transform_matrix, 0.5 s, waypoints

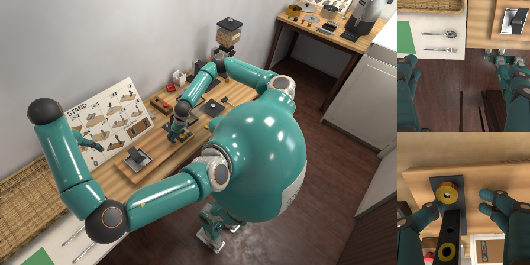R 370 41 59, 17 1 -98, 0 100 1, 48, tips 0 -36 146, 12 30 146, -12 30 147. L 334 494 379, 0 -1 -100, 0 -100 1, 126, tips 0 75 145, 12 -74 147, -12 -74 147. Base. Camera -196 552 1059, 40 -48 -79, -73 -68 4
right matrix: -0.985 -0.002 0.174 0.370 0.000 1.000 0.007 0.041 -0.174 0.007 -0.985 0.059; gripper: 0.048; thumb: 0.000 -0.036 0.146; index: 0.012 0.030 0.146; middle: -0.012 0.030 0.147
left matrix: 1.000 0.000 0.001 0.334 0.000 -1.000 -0.010 0.494 0.001 0.010 -1.000 0.379; gripper: 0.126; thumb: 0.000 0.075 0.145; index: 0.012 -0.074 0.147; middle: -0.012 -0.074 0.147
base: 0.000 0.000 0.000

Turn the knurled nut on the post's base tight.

right matrix: -0.985 0.003 0.170 0.345 0.004 1.000 0.007 0.037 -0.170 0.008 -0.985 0.059; gripper: 0.034; thumb: 0.000 -0.031 0.145; middle: -0.012 0.030 0.146
left matrix: 1.000 0.000 0.002 0.333 0.000 -1.000 -0.010 0.494 0.002 0.010 -1.000 0.380
